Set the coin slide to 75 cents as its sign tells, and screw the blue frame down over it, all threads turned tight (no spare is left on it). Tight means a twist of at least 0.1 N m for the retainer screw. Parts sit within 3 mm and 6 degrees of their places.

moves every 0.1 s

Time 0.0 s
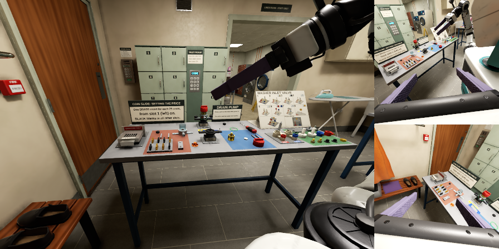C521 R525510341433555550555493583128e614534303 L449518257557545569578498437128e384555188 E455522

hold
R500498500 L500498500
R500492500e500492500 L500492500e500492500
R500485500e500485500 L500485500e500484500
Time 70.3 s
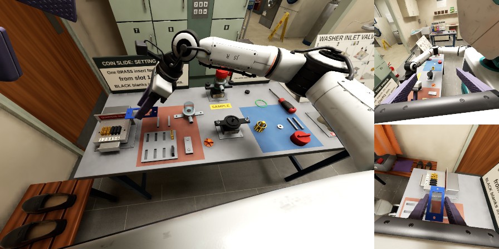C551 R454583331436577493490501600051e572539318 L473508285585545527531498405128e381545261 E487552

R453508487
R453508487e458498501
R453508487500500501500
R455508488
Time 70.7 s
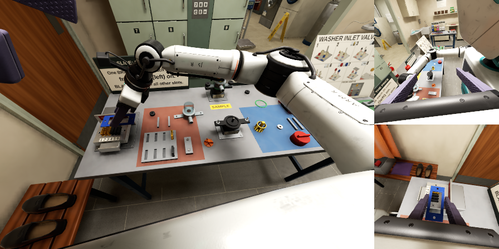C551 R433586325436577493489500599051e553539319 L473509285585545527531498405128e381545261 E487552

R464512491500499500500
R475514494
R488514497
R497512499
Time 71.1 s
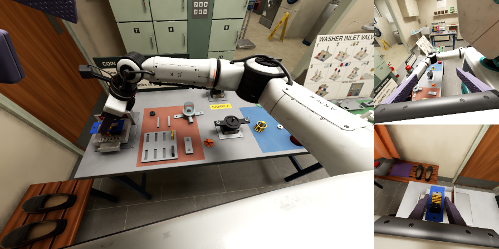C551 R424592322436577492488500599051e541542316 L473509285585545527531498405128e381545261 E487552

R501508500
R501503500
hold
hold
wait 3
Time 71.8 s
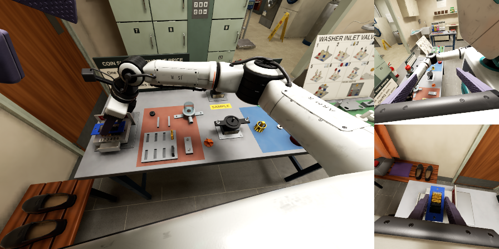C551 R424594322436577492488500599051e541543316 L473509285585545527531498405128e381545261 E487552

R500503501
R500506501
R500508500500500501500
R500509500
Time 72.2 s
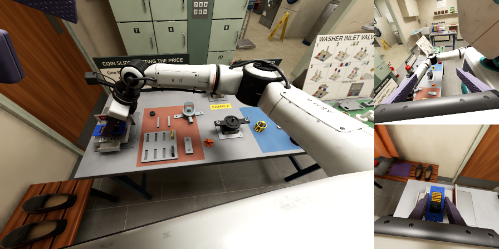C551 R424596322436576492488500599051e542544316 L473509285585545527531498405128e381545261 E487552

R500509500
R500508500
R500505500
hold
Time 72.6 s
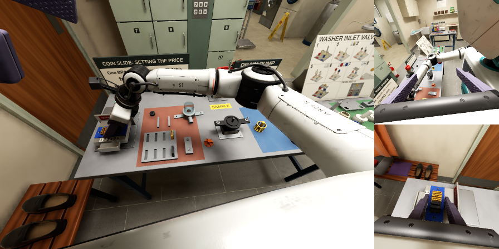C551 R424599323436576492488500599051e542546316 L473509285585545527531498405128e381545261 E487552

hold
hold
R500500500500500500515
hold
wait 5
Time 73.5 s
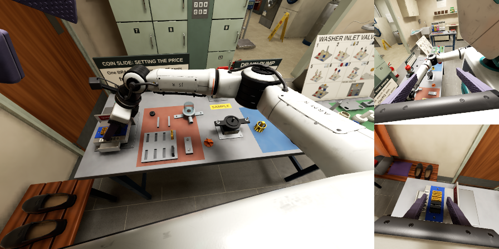C551 R424599323436576492488500599066e542546316 L473509285585545527531498405128e381545261 E487552

hold
R500494500
R500484500
R501476500500501500492
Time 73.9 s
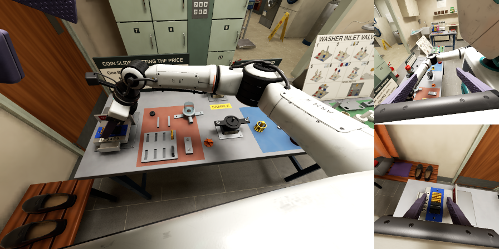C551 R424595322436576492488500599066e542545316 L473509285585545527531498405128e381545261 E487552

R501473500
R511477503500502499500
R527484507500505499500
R541490510500509500500
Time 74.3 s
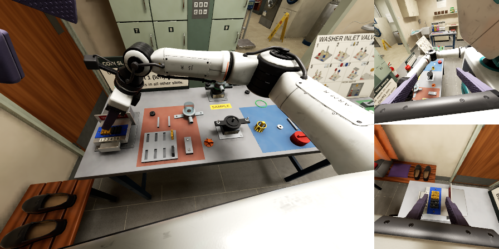C551 R432586325436577497495500600058e547539318 L473509285585545527531497405128e381545261 E487552

R548494511500511500500
R551495511500511499500
R552495512499511499500
R552495512499511499500e548492494
